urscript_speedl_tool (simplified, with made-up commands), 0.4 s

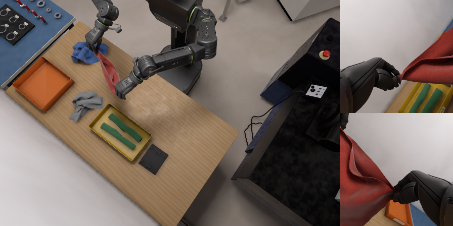R -373 925 600, -23 94 -25, -64 -34 -69, 0, tips 13 33 105, 18 43 106, 3 37 105, -11 38 102, -23 40 92. L -230 924 370, -29 94 -18, 80 34 50, 0, tips 13 -45 101, 19 -51 107, 4 -35 100, -11 -39 102, -23 -40 92. Base. Camera 2095, 0 96 28, 100 0 0

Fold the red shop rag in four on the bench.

right: speedl(in_tool([-0.008, -0.002, -0.001, 0.00, 0.00, 0.00]), a=5)
right: rq_move(255)
right: set_thumb([-0.006, -0.023, 0.025])
right: set_index([0.002, 0.013, 0.011])
right: set_middle([-0.001, 0.009, 0.005])
right: set_ring([0.000, 0.000, 0.000])
right: set_little([0.000, 0.000, 0.000])
left: speedl(in_tool([0.000, 0.000, 0.000, 0.00, 0.00, 0.00]), a=5)
left: rq_move(255)
left: set_thumb([0.000, 0.000, 0.000])
left: set_index([0.000, 0.000, 0.000])
left: set_middle([0.000, 0.000, 0.000])
left: set_ring([0.000, 0.000, 0.000])
left: set_little([0.000, 0.000, 0.000])
set_base([0.000, 0.000, 0.000])
